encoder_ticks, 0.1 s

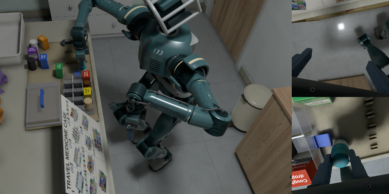R joints 87 76 -91 129 -92 88 -102, 341 -295 875, 0 0 -100, -42 -91 0, 33. L joints 125 62 -106 116 111 -97 7, 381 268 1022, 0 0 -100, -72 -69 0, 110. Torso joints 325. Base. Camera 783 780 2008, -42 -48 -77, -82 57 9
3041,2909,1017,3516,996,3047,887,33,3465,2754,846,3366,3308,946,2124,110,325,0,0,2048

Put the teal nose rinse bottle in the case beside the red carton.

3041,2909,1017,3516,996,3047,887,25,3465,2754,846,3366,3308,946,2124,110,325,0,0,2048
